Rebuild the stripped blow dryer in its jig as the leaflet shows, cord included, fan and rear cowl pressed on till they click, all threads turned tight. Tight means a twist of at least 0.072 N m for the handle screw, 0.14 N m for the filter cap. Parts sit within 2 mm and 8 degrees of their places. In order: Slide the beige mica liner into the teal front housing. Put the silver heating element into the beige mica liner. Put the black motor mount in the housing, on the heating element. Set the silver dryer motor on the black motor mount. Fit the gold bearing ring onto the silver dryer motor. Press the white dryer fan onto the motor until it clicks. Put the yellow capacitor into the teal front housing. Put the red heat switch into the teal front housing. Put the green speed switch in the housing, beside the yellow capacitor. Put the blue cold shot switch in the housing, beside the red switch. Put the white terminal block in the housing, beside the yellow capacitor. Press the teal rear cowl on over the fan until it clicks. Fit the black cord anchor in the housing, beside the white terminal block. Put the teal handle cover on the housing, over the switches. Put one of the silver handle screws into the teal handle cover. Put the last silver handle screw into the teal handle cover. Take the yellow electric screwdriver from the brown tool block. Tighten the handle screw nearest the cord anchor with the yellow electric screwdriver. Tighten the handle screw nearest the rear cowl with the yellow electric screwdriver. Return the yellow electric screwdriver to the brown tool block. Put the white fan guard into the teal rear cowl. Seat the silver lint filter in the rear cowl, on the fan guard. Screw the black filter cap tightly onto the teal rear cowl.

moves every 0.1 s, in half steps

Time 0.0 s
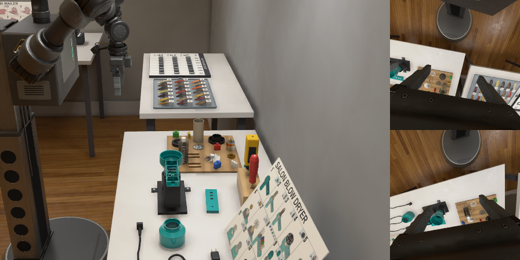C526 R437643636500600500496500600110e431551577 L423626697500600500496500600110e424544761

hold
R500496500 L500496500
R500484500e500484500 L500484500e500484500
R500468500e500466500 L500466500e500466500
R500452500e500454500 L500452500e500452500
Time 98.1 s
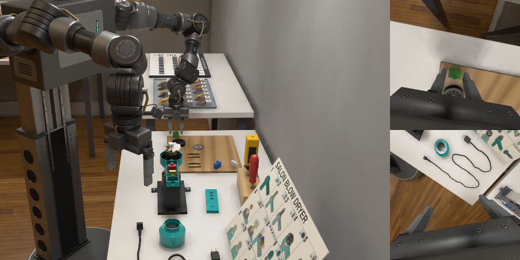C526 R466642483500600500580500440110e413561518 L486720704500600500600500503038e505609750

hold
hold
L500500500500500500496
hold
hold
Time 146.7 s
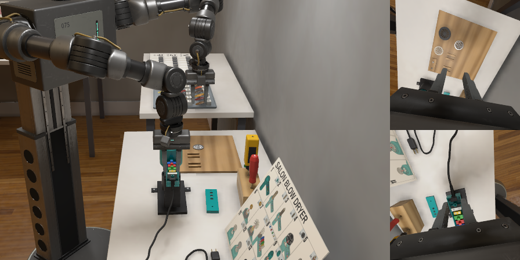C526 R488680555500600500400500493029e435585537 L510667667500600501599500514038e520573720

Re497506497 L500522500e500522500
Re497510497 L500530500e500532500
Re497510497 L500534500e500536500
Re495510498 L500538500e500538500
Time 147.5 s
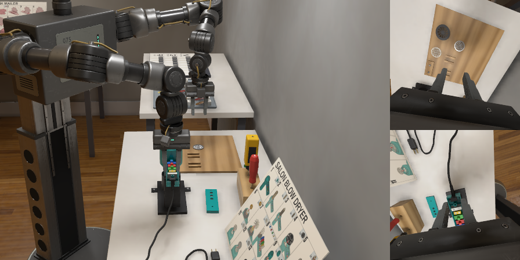C526 R488679555500600500400500493029e434589536 L510680667500600501599500514038e520587720

R498502501e498510501 L498526501e500526500
Re498506501 L500516500e500518500
hold
hold
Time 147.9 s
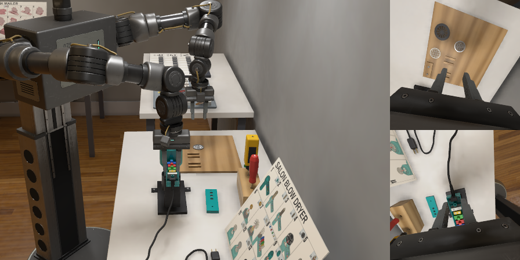C526 R488680555500600500400500493029e433590536 L510684667500600501599500514038e520591720

hold
hold
R490494467 L505512462500502500524
R480486435 L510524422
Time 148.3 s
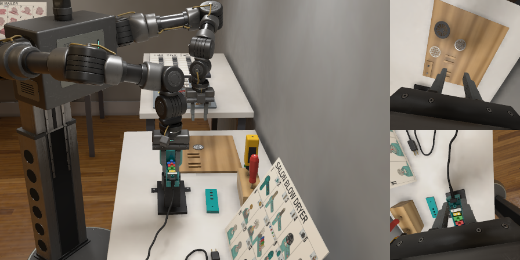C526 R487679552500600500400500493029e432590535 L511685663500600500599500513046e521591718

R470480407 L512532393500504500500
R467482397 L512532383500504500500
R466480395 L512532383500506500500
R467476399 L514532386e500518383
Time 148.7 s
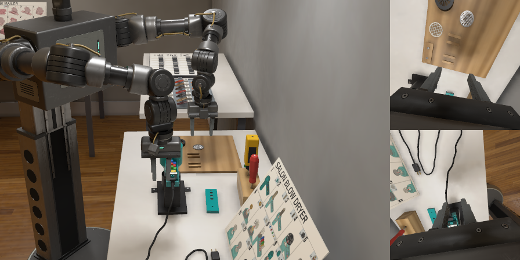C526 R480675532500600501400500493029e424587525 L513692640499600501599500510062e524595696

R466476402 L515534390497504499500e491520388
R467476399e461482470 L516534388497504499500
R466478395 L516534386499506498500
R468476395 L514532382
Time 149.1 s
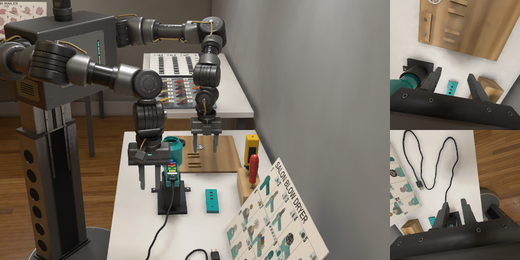C526 R474670512500600501400500493029e416584519 L516699618500600501600500507062e521599674

R467482397 L514534386499504498500
R468478401 L514532388497504499500
R467476399 L516534388498506501500
R467480404 L516536386
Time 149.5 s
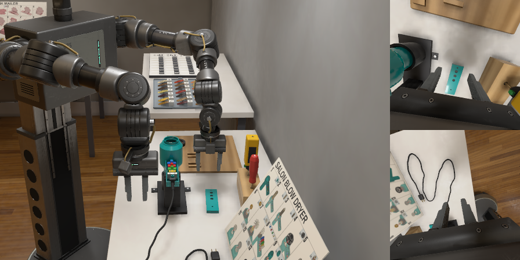C526 R468666492500600501400500493029e412583516 L519705596499600501600501504062e513606652

R474494422 L516536386499504498500
R483506447 L515536395499504498500e400550379
R493510475 L510540424
R497504492 L508540457
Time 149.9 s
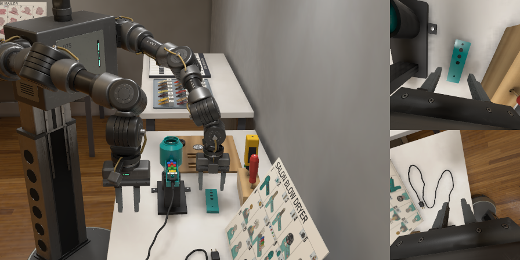C526 R464667482500600501400500493029e413585516 L521713577499600501600501502062e495616629

L505532485499502498500
L504520499
L503508501
hold
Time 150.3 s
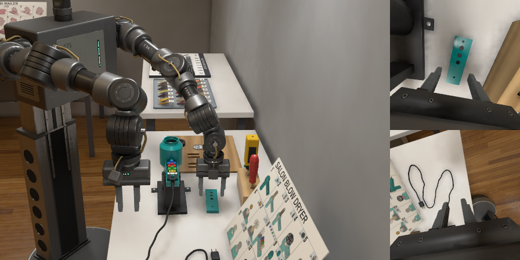C526 R465667483500600500400500493029e413585516 L522716577500600500600500501062e490622625

L502502499
hold
hold
hold
L501516504500498500495
